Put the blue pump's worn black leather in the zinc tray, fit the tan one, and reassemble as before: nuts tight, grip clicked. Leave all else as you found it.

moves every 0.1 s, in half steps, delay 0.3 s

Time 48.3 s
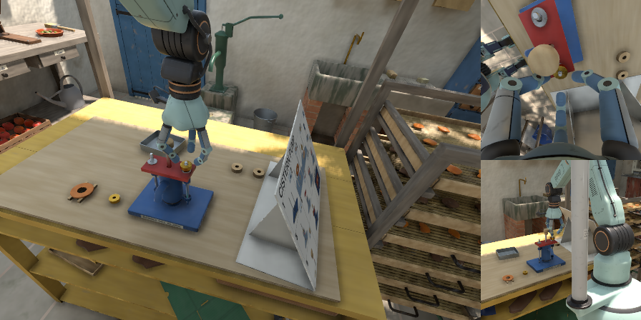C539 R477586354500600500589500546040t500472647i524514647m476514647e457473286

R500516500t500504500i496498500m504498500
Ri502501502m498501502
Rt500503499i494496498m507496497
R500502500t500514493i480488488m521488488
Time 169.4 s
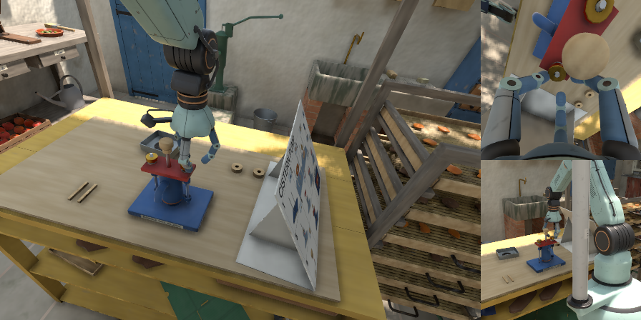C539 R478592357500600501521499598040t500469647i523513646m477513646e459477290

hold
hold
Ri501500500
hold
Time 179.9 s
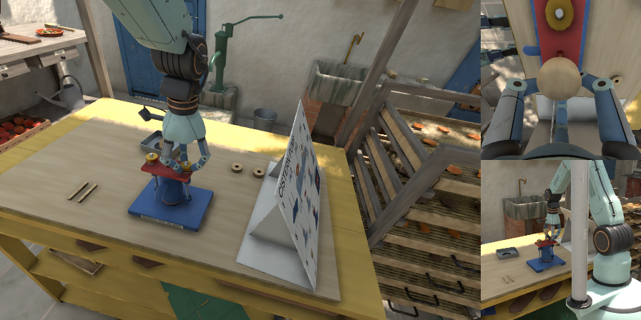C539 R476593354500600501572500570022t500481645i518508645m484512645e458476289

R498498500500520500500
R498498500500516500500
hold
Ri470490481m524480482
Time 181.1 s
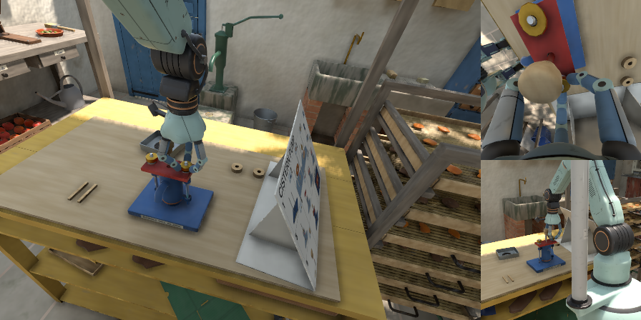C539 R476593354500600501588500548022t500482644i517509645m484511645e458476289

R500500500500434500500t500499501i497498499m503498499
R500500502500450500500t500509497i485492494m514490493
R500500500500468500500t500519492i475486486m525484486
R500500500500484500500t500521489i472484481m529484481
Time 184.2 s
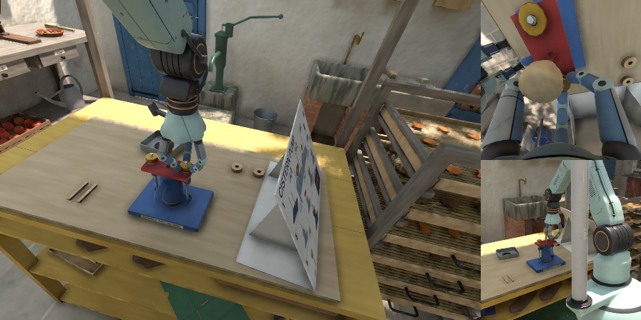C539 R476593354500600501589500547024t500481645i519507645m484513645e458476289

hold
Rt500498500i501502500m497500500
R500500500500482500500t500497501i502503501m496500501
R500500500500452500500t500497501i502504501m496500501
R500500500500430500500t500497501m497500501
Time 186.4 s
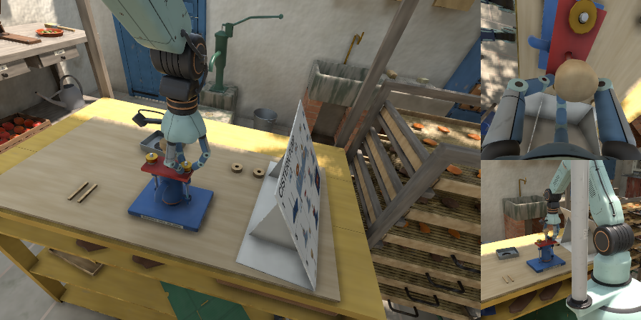C539 R476593354500600501551499586023t500482645i518508646m484512646e457476289

R498500502500530500500
R500500502500528500500
R500498500500524500500
R500498500500520500500
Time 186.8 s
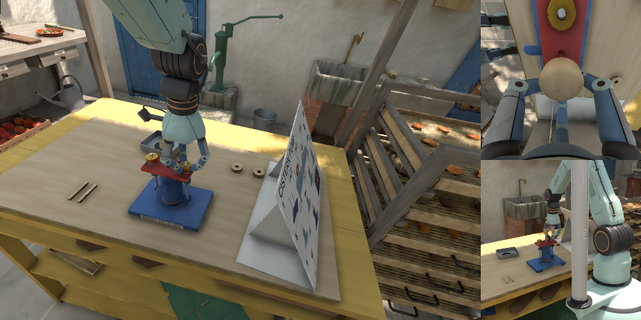C539 R476593354500600501570500571022t500482645i518507646m484512645e458476289

R500500502500516500500i467489479m525478480
R500500502500510500500
hold
hold
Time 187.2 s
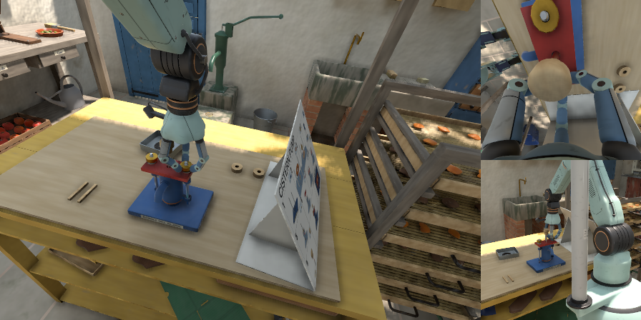C539 R475593354500600501582500557022t500482645i518508646m484512645e458476289

R500498500500494500500t500517491i475489485m520482486
R500498500500484500500t500506497i490497496m507493496
R500500500500466500500t500499500i501500500m499501500
R498500500500450500500t500497500i503501500m498502500
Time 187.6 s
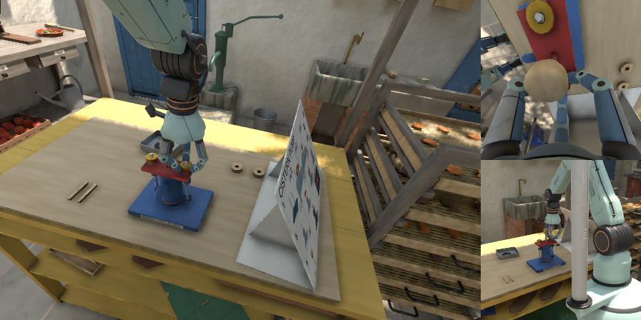C539 R475593354500600501584500554022t500482645i518508646m484512645e458476289

R498500500500444500500t500496500i504502500m497503500
R500500500500446500500t500501500i495499499m504497499
R500500500500456500500t500512496i481492492m517489492
R500500500500470500500t500522490i472486483m527483483
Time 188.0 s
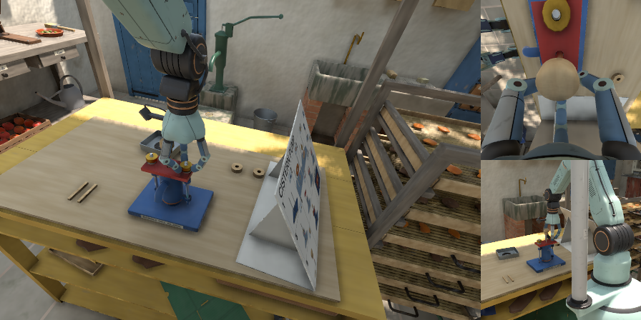C539 R475593354500600501568500573027t500480645i520509646m481512646e458476289

R500500500500484500500i473486482m527484482
Rt500515493i480489489m522488488
Rt500514493
hold
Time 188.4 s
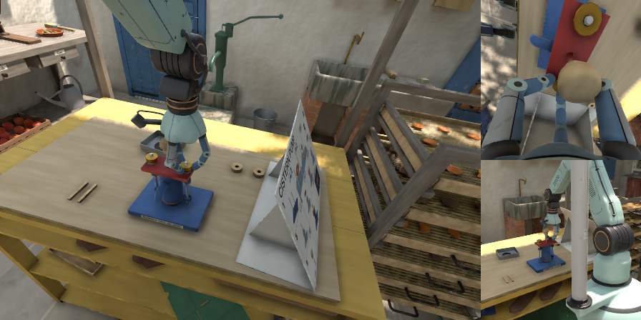C539 R475593354500600501541499591023t500481645i517509645m482511646e457476289

Ri480488488
hold
R500500500500502500500
R500500500500514500500
R500500500500528500500
R500500500500534500500
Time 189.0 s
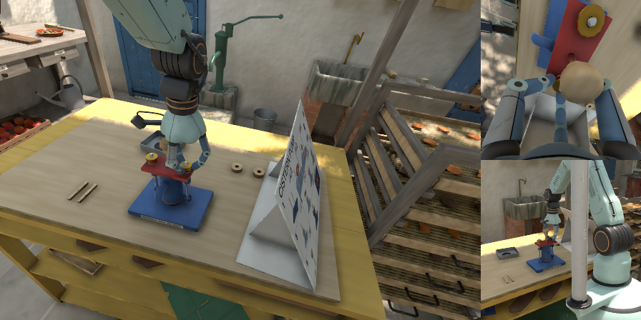C539 R475593354500600501539499592023t500482645i517509645m482510646e457476289

R500500500500532500500
R500500500500532500500
R500500500500532500500i478493488m520486488
R500500500500530500500
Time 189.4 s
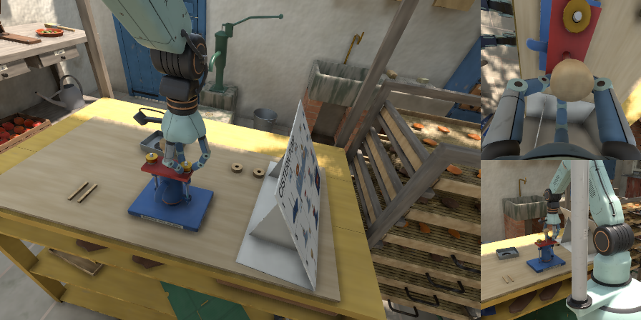C539 R475593354500600501557499582023t500482645i518506645m483512646e458476289

R500498500500528500500t500516492i475495487m519483487
R500498500500526500500t500518491i471495485m521480485
R500500500500520500500t500520489i468494482m523478482
R500498500500516500500t500521488i467495481m524476480
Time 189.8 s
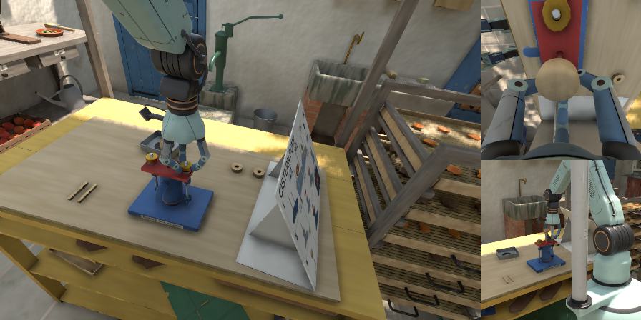C539 R475593354500600501574500567023t500482645i519504645m485514645e458476289

R500498500500514500500i467496481
Ri466497481m523474480
hold
R502498500500502500500i466498481m523473480
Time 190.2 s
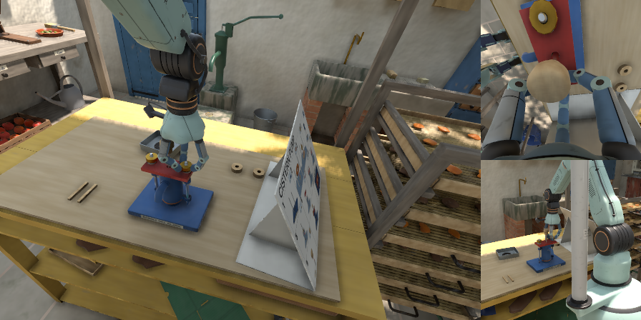C539 R475593354500600501583500556022t500483645i519502645m486515645e457476289

Ri465499481
Rt500515492i472496486m521480485
Rt500505498i491499497m507492497
Rt500499500i501500500m500501500
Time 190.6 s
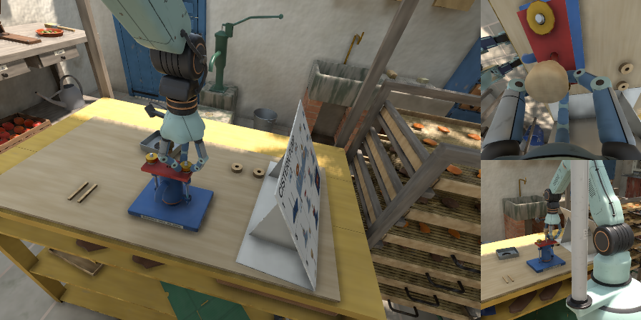C539 R475593354500600501584500554022t500483645i519503645m485514645e457476289

Rt500497500i502502500m498502500
R500500500t500496500i503503500m496502500
Rt500493500i504507500m492500500
Rt500494501i503509501m493499501
Rt500496501m495498501
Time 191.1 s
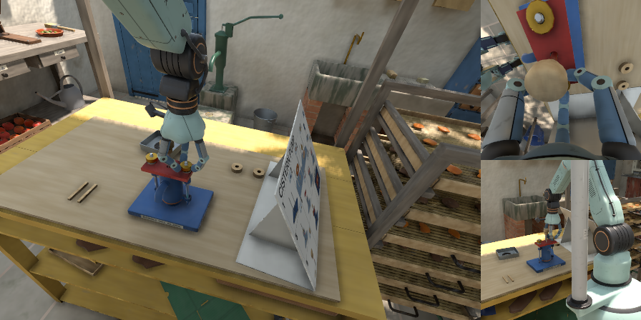C539 R475593354500600501584500554027t500480645i522503645m484516646e458476289

R500500500500496500500t500498501i500504501
R500500500500472500500i500502501m499499500
R500500500500446500500
R500500500500436500500
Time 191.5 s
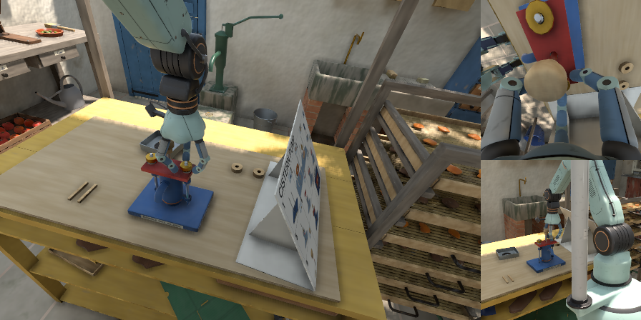C539 R475593354500600501584500554038t500474646i524510646m477516646e458476289

R500500500500438500500t500506500i494498500m505496500
R500500500500452500500t500503500i496498499m503498499
R500500500500468500500t500511496i486492494m514492494
R500500500500484500500t500505500i495498500m504498500
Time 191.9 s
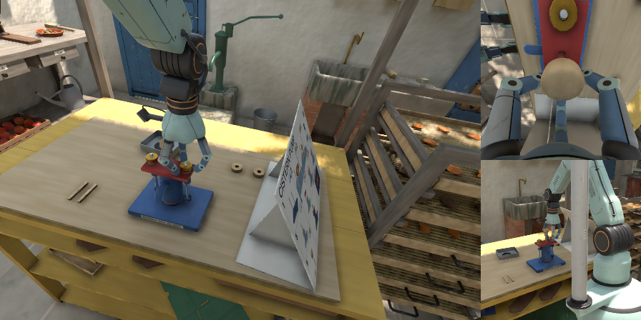C539 R475593354500600501562500579040t500473647i525513647m476514647e457476289

Ri502502501m498501501
Rt500503499i493496497m507496497
R500502500500500500500t500513492i480488488m520489488
Rt500518489i475486484m526485483
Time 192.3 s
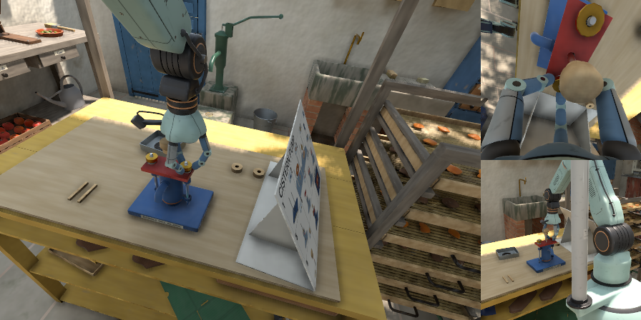C539 R476593354500600501539499592025t500480645i518510645m481511645e457476289

Rm525486484
R498498500500502500500
R498498500500516500500t500518491i476487485m525486484
R500498500500530500500t500519490i474486483m527485482
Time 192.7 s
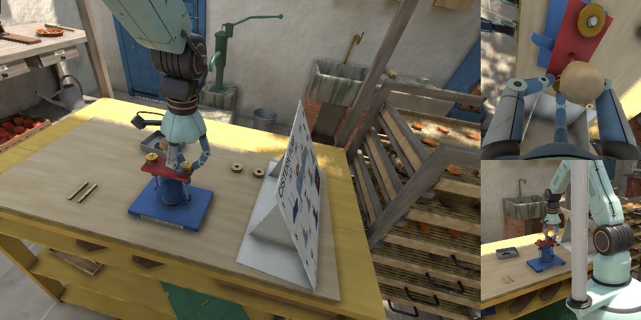C539 R476593354500600501538499592023t500481645i517509645m482510645e457476289

R500498500500534500500t500520489i473486482m527483481
R498498500500532500500i472488482
R498498500500532500500i471490482m524481482
R498498502500534500500
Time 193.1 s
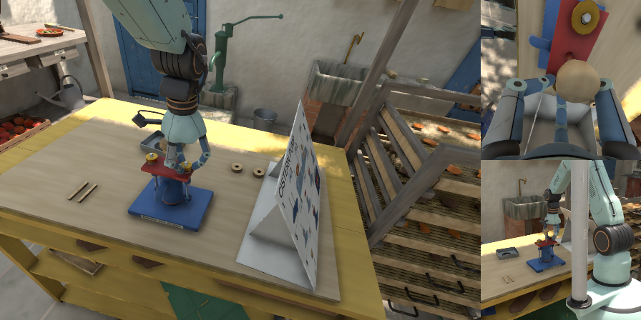C539 R476593354500600501549499587022t500482645i518508645m484511645e458476289

R498498500500532500500i470492482m522478482
R500498500500528500500i470494483m522476481
R500498500500524500500i470496483m522474481
R500498498500522500500
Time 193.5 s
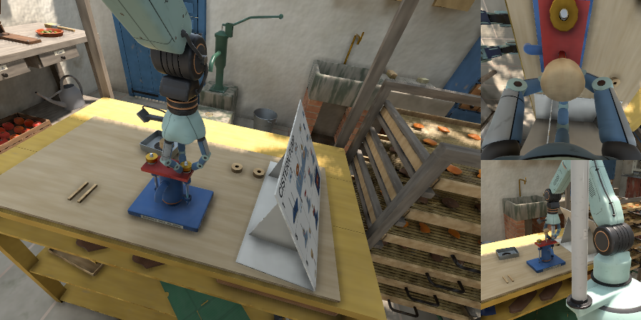C539 R475593354500600501569500573022t500482644i518505644m486514645e458476289

R500498498500518500500i469499484m520472481
R500498498500514500500
R500498498500508500500i469500484m519471480
hold
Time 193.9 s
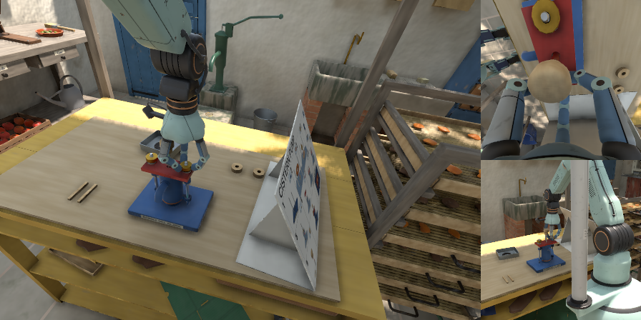C539 R475594354500600501581500559022t500482644i518504644m486516645e457476289

Ri469501484m519470480
hold
Rt500515492i475498488m519477485
R500496498500494500500t500505498i492499497m508495496
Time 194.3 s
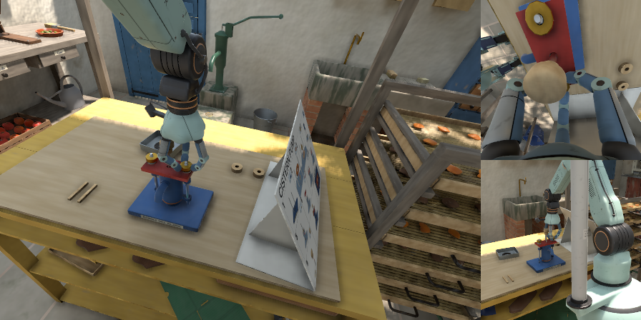C539 R475593354500600501584500554022t500482644i518505644m485515645e457476289

R502496498500486500500t500498500i501500500m503506500
R502492498500484500500t500496500i502501499m501507500
R502488500500484500500t500495500i502501499m500507500
R500478500500482500500t500497500
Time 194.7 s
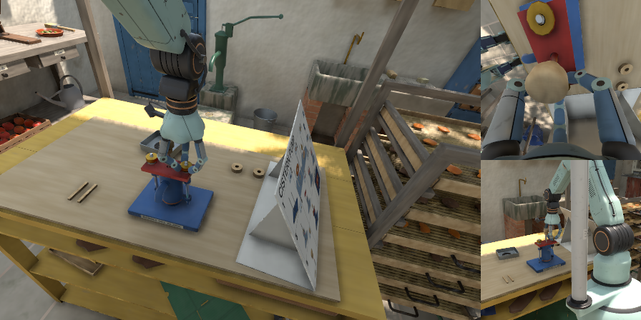C539 R475593354500600500583500556023t500483644i518506645m480508645e457476289

R500468500500476500500m500502500
R500456500500470500500t500498501i502504501m498500500
R500450500500466500500t500497502i503505502m497499501
R500448500500464500500t500496502i502505502m496498501
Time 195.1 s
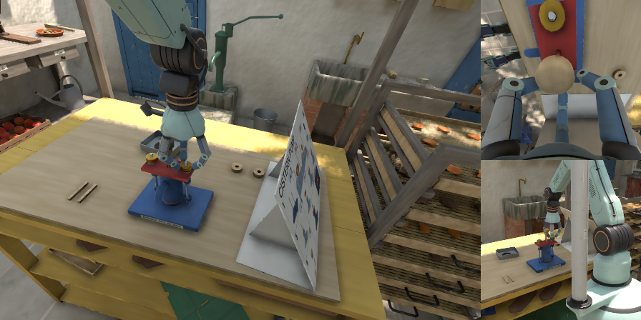C539 R475590354500600501575500566030t500477645i521507644m481516645e457475287

R498450500500466500500t500497501i502504501
R494454501500466500500m498499500
R485462503500468500500t500499500
R464478509498468500500m499500500
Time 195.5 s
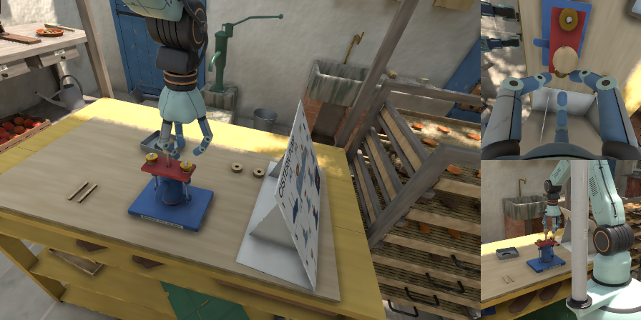C539 R475580354500600501556499583036t500474646i523511646m478515646e456471282

R442492513498466500500
R430498517500466500500
R430500517500468502500
R442500513500474502500
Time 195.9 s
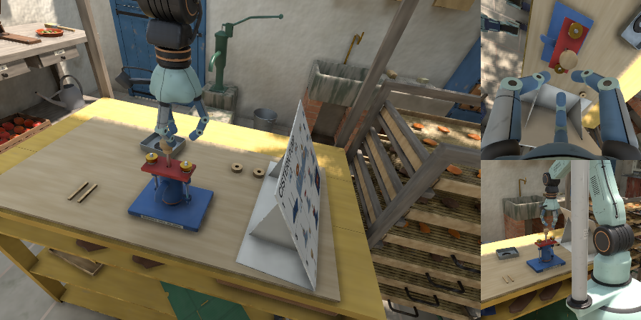C539 R473572355500600501536499593039t500473647i524513646m476514646e453469279

R457500510500480500500
R477500506500488500500
hold
hold
